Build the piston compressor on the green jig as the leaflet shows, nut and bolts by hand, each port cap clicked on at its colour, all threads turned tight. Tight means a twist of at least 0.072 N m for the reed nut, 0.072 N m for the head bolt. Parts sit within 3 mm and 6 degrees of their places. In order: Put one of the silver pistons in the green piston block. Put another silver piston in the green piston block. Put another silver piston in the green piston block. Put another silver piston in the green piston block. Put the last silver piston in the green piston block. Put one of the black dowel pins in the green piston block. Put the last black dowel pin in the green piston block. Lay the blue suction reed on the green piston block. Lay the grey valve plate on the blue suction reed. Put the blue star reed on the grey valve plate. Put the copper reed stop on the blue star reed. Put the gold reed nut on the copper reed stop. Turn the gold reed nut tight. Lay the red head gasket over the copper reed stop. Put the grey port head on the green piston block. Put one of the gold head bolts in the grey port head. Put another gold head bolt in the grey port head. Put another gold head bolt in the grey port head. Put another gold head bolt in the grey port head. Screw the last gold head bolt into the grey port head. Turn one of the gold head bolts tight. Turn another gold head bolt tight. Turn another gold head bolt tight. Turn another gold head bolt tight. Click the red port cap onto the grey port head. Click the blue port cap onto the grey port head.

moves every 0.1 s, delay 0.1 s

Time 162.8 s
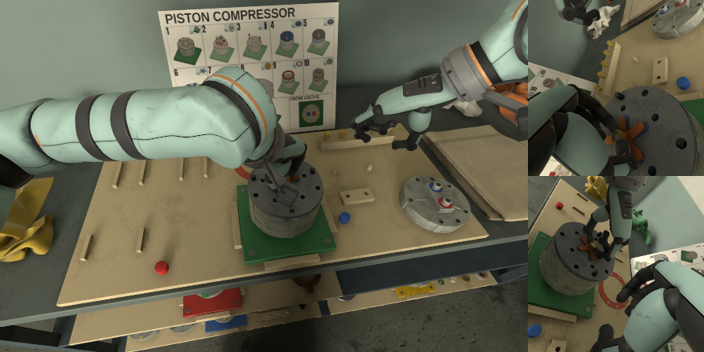C552 R545560318500600500405500533018t514518590i514561591m505537563e621523264 L509575313499600499428498431003t515473590i515451591m506463559e421544298 E499537

L500499500500555499500m500500497
L500499499500555499500
L500499499500555499500e522512504
L500499499499553499500m500500498
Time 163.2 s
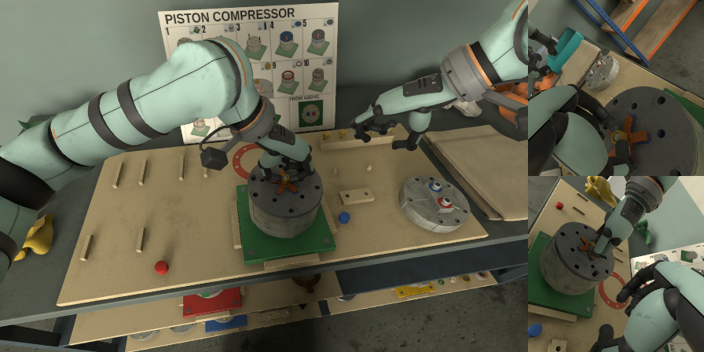C552 R545560318500600500405500533018t514518590i514561591m505537563e621523264 L510575313499600500401499517003t515473590i515451591m506463555e424556297 E499537

L500499499499542499500
L500498499500527499500t500496498i501505497
L500499499500509499500t500498499i500502499m500500501
L499499499500495500500t500501500i500499500
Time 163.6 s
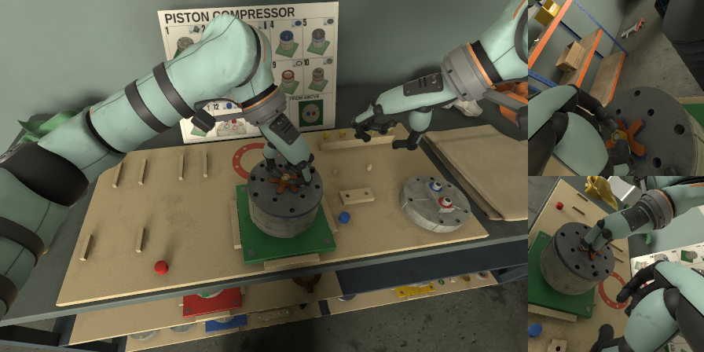C552 R545560318500600500405500533018t514518590i514561591m505537563e621523264 L510575313500600500417500556003t515473590i515451591m506463554e431555299 E499537

L499498499500493500500t500501500i500498500
Lt500502500i500498500
Lt500503500i500497500
hold
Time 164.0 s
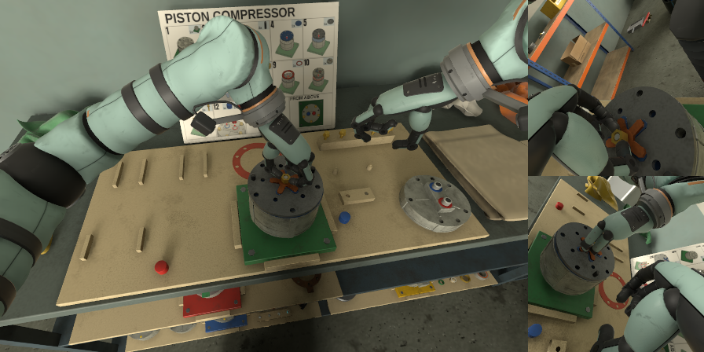C552 R545560318500600500405500533018t514518590i514561591m505537563e621523264 L510575313500600500413500550006t515475590i515449591m506463555e430556299 E499537

Li499497500m500500502
Lt500499500m500500504
L498499498m500500505
Li500499500m500500505
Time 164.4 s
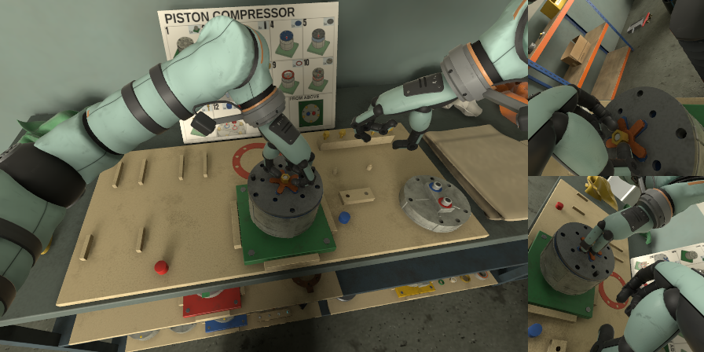C552 R545560318500600500405500533018t514518590i514561591m505537563e621523264 L510575313500600500413500550009t515476590i515446591m506463558e430556299 E499537

hold
L499498499
hold
hold
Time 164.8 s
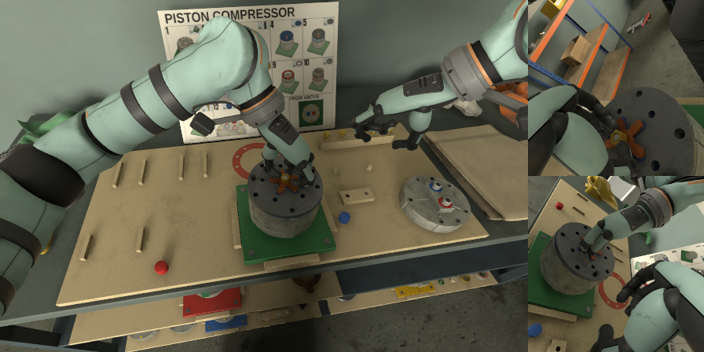C552 R545560318500600500405500533018t514518590i514561591m505537563e621523264 L510575313500600500413500550009t515476590i515445592m506463562e429556299 E499537

L498499499500477500500
L498499500500453501500e473504493
L497498499500446500500
L497498499501446499500
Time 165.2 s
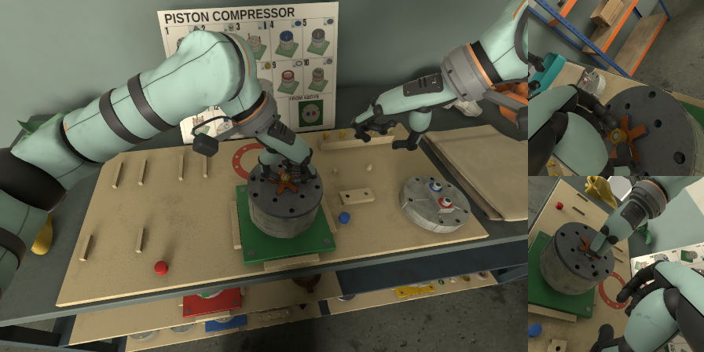C552 R545560318500600500405500533018t514518590i514561591m505537563e621523264 L510575313499600499400499507009t515476590i515445592m506463562e423556297 E499537

L498498499501446499500e489482500
L499498499500446499500
L499498499500445499500
L498497498500445500500t500498500i500503500
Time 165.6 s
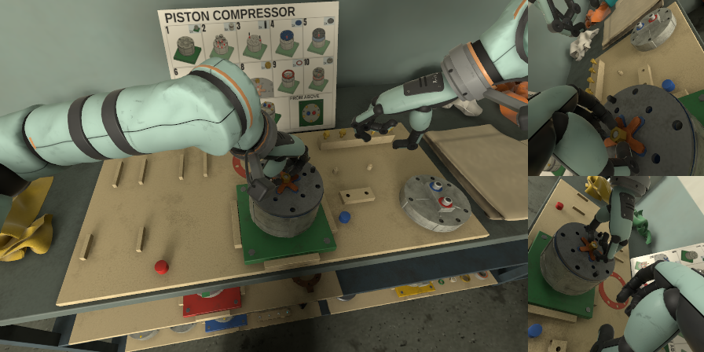C552 R545560318500600500405500533018t514518590i514561591m505537563e621523264 L509575313500600499435499424009t515476590i515445592m506463562e420543298 E499537

L498498497500445500500t500496500i501505500e535456506
L499498498501449500500
L499497499501465501500t500497500i501505500
Lt500502500i500501500
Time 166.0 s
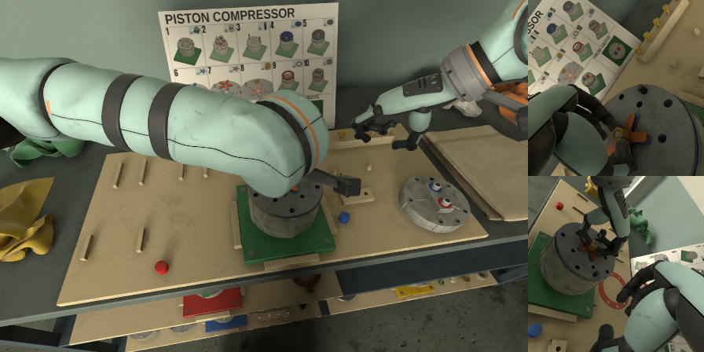C551 R545560318500600500405500533018t514518590i514561591m505537563e621523264 L508575313501600500496500400004t515473590i515449592m506463562e431528300 E499537

L499499499500516500500t500499499i500502499
L500499499499542500500t500496498i500504497m500500497
L499499499499553500500t500494497i501506496
L499499499500555500500e468553493
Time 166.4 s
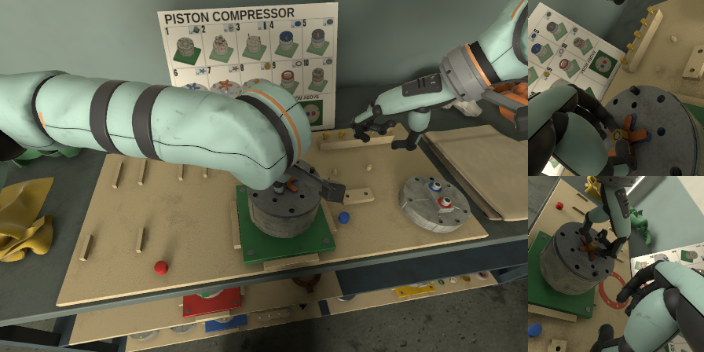C552 R545560318500600500405500533018t514518590i514561591m505537563e621523264 L509575313500600499453499412003t515472590i515451591m506463560e424538299 E499537

L500499499501555499500t500494498i501507497m500500497
L501499499500555499500
L501498499500555499500m500500497
L500499499499555499500t501495498m500500497e512521500
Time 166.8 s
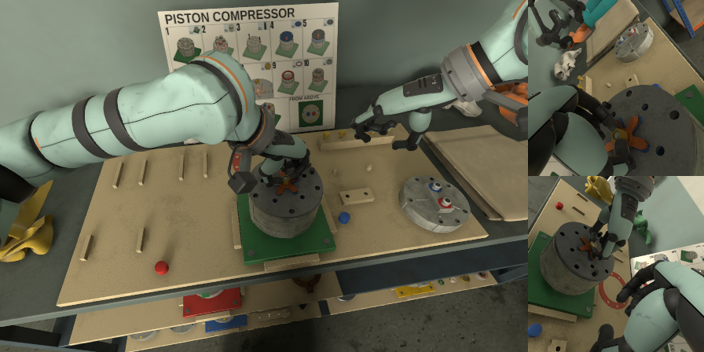C552 R545560318500600500405500533018t514518590i514561591m505537563e621523264 L509575313498600500406498466003t514472590i515450591m506463557e418551297 E499537

L500499498499555499500
L500499498500553499500
L500498498500541499500m500499498
L500498498500526499500t500496498i501506497
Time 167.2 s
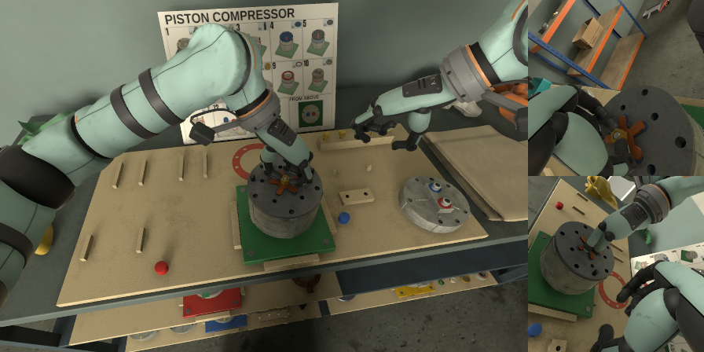C552 R545560318500600500405500533018t514518590i514561591m505537563e621523264 L510575313500600500410500544003t515472590i515451592m506463554e426556298 E499537

L499498498500507500500t500498499i500502499m500501500
L498498499500490500500t500500499i500499500m500501501
L498499499501470500500t500501500i500498500e482507496
L498499500501453501500t500502500i500498500
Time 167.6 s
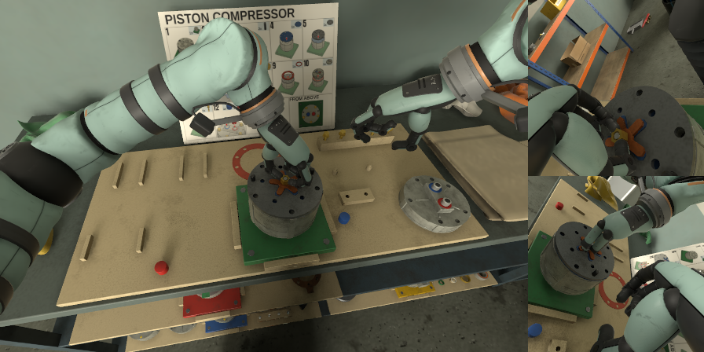C552 R545560318500600500405500533018t514518590i514561591m505537563e621523264 L510575313500600500411500545004t514473590i515450592m506463554e429555299 E499537

L497498500500447500500t500503501i499497500e474496494
L498498500500446499500t500503500
L498499499501445499500t500501500e489482499
L498498498501445500500i500498500m500500502
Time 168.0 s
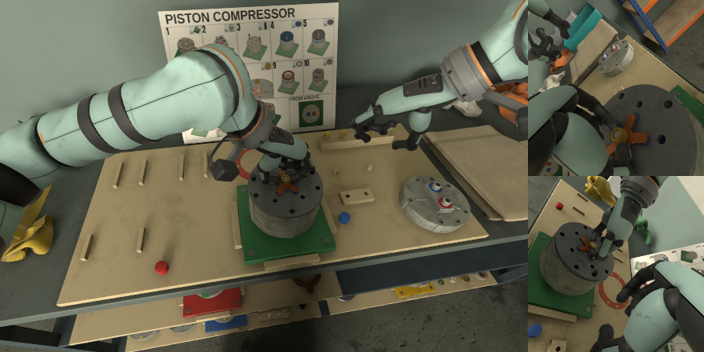C552 R545560318500600500405500533018t514518590i514561591m505537563e622523264 L509576314499600499406499466009t514476590i515447592m506463554e418553297 E499537

L499497499500446500500i500499500m500500505
L499498499500446499500t500498501i500503500m499500508
L498498498501445500500t501495501i501505500
L498498498501449501500i501505500
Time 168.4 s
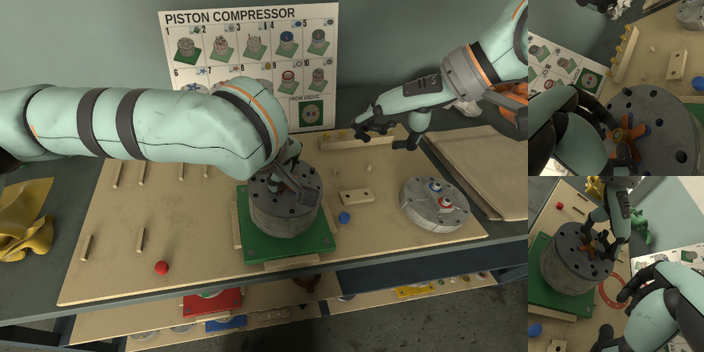C552 R545560318500600500405500533018t514518590i514561591m505537563e621523264 L509576313500600499462499408007t514475591i515447592m505464560e423538299 E499537

L499497499501465500500t500501500i500505500e531467499
L499497499501486500500i500505500
L499499499500516501500t500500498i500502498
L500499499499542501500t501496498i501504497m500500498e466548502
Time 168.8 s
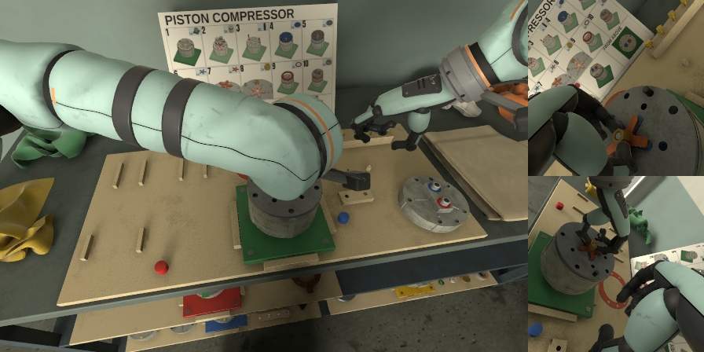C551 R544560318499600500405499533018t514518590i514561591m505537563e621523264 L508576313500600500491500400005t514475591i515451593m505464562e431527299 E499537

L499499499499553500500t501493497i501506496m500500497
L499499499500555499500
L500498499501555499500t500494498i501507497m500500497
L501498499500555499500e489535494
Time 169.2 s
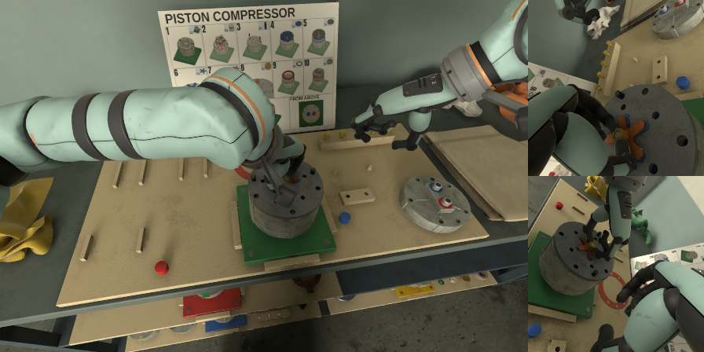C552 R545560318500600500405500533018t514518590i514561591m505537563e621523264 L509575313499600499428499431003t515473590i515451592m505464560e421543298 E499537

L500499499500555499500m500500497
L500499499500554499500
L500498498499554499500i502508496m500500497e522512504
L500498498499553499500
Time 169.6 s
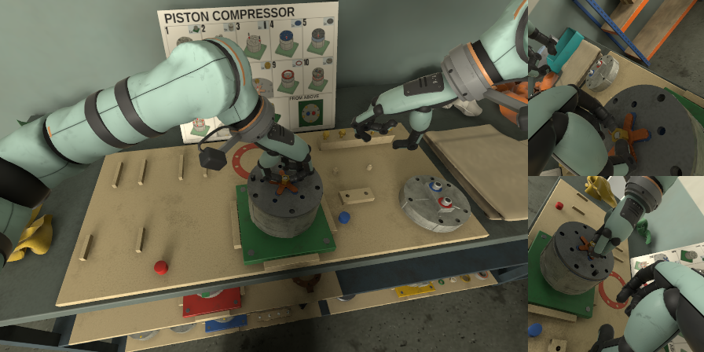C552 R545560318500600500405500533018t514518590i514561591m505537563e621523264 L510575313499600500400499506003t515472590i515451592m505463556e420554297 E499537

L500499498500542499500
L499498498500526499500t501496498i501506497m500500499
L498498498500508500500t500498499i500502499
L498498499500490501500t500501500i499499500m500500501
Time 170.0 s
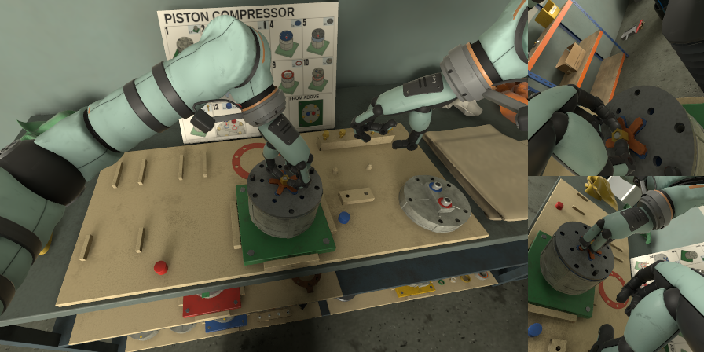C552 R545560318500600500405500533018t514518590i514561591m505537563e621523264 L510575313500600499417501556003t514473590i516451592m505463554e430555299 E499537

L498499499501469501500t500501500i499498500
L498499499501453500500t500502500i499498500e472503493
L497498500500447499500t500503501i500498500
L498498500500445499500t500504500i500497500e480488496
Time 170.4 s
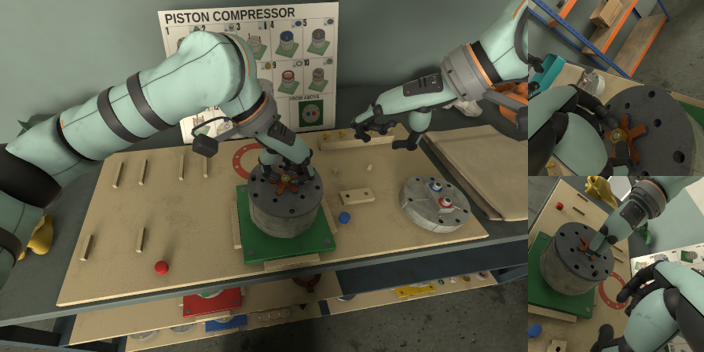C552 R545560318500600500405500532018t514518590i514561591m505537563e621523264 L510575313499600500400499508006t514474590i515448593m505463555e423555297 E499537

L498498499501445500500t500502500
L498498499501445499500t501499499i500498499e501475503
L498498499501445499500i500498500m500500502
L499498498500445499500t501498500i500504499m500500507
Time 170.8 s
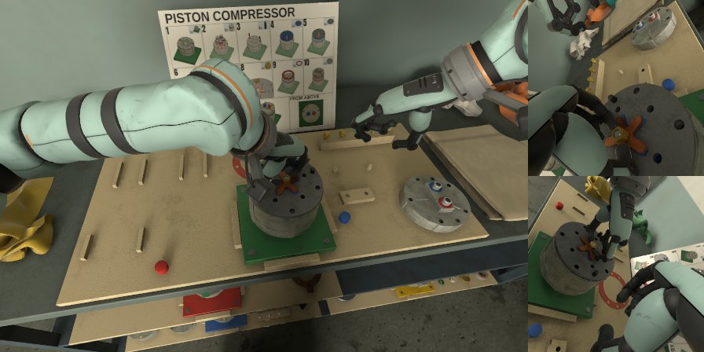C552 R545560318500600500405500533018t514518590i514561591m505537563e621523264 L509575313500600499435499424009t515476590i515446592m505464556e420542298 E499537

L499498498501446500500t500495501i500505500
L499498498501449501500i500505500
L499497498501464500500t500501500i500505500
L499497499501482500500i500505500
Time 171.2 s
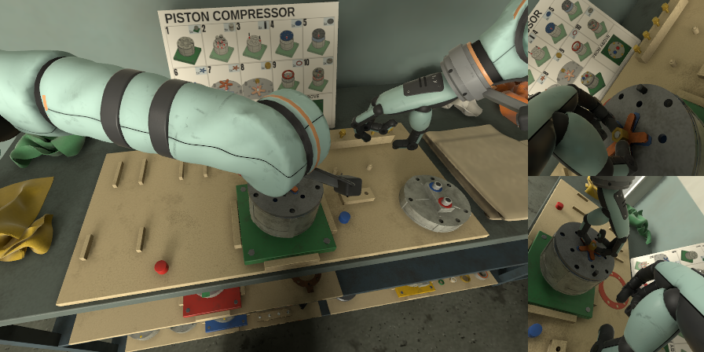C552 R545560318500600500405499533018t514518590i514561591m505537563e621523264 L508575313501600500501500400004t514474591i515450592m505464562e434523299 E499537

Lt500500499i500502499
L498498499500499501500t501496498i501504497m500500498
Lt501493497i501505496m500500497
hold
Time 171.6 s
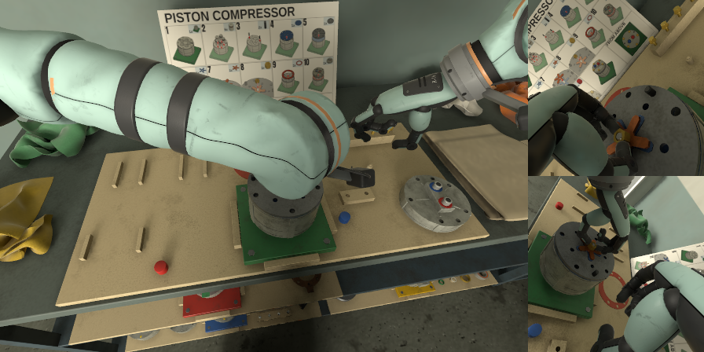C552 R545560318500600500405500533018t514518590i514561591m505537563e621523264 L508575313500600500507500400004t515474590i515452591m505464561e436521298 E499537

Lt500492497i501506497m500500497
Li501507497
L500498498m500500497
hold
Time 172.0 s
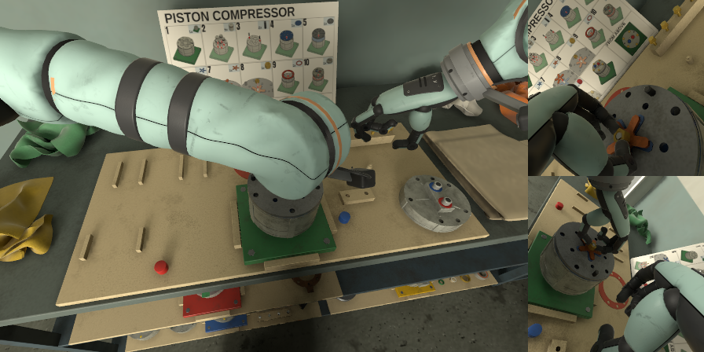C552 R545560318500600500405500533018t514518590i514561591m505537563e621523264 L508575313500600500506500400003t514473590i515452592m505463557e436521298 E499537

Lm500500497
hold
hold
Lm500499498
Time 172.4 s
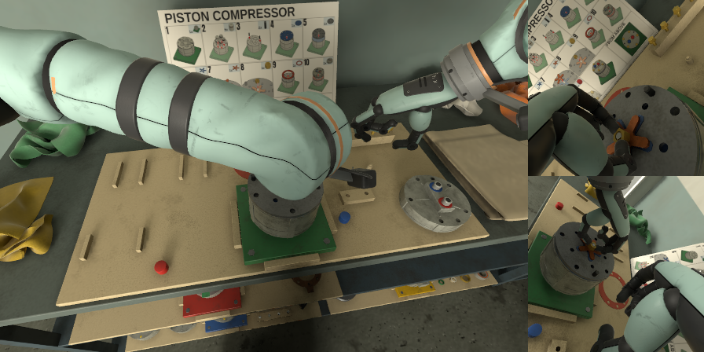C552 R545560318500600500405500533018t514518590i514561591m505537563e621523264 L508575313500600500506500400003t514473590i515452592m505463555e436521298 E499537

L500499498500512500500e488519503
L501499499499535500500
L500499500499549499500
L499499499500554499500
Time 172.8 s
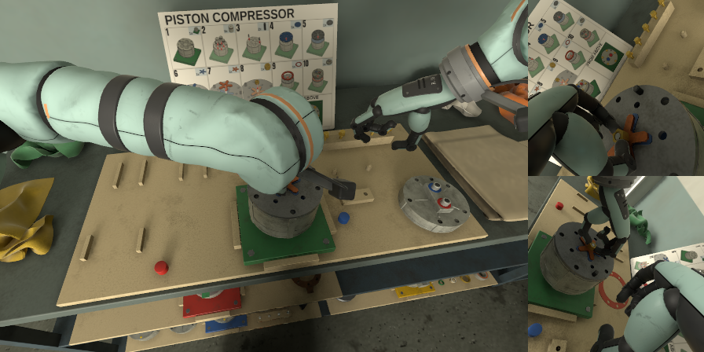C552 R545560318500600500405500533018t514518590i514561591m505537563e621523264 L509575313500600499463499407003t515473590i515452592m505462553e426535299 E499537

L500499499501555499500
L500499499500555499500
L500499499500555499500e494532495
L500499498500554499500
